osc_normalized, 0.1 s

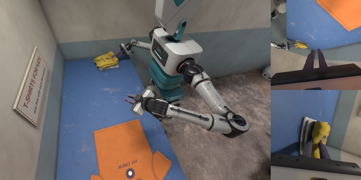R 352 -493 66, 86 9 -50, 50 5 86, 26. L 416 203 271, 29 -75 -59, 76 56 -34, 16. Base. Camera 564 619 858, -27 -60 -76, -94 33 8

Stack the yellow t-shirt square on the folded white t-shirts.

[-0.013, -0.001, 0.000, 0.000, 0.000, 0.000, 0.59, 0.000, 0.000, 0.000, 0.000, 0.000, 0.000, 0.75, 0.000, 0.000, 0.000]
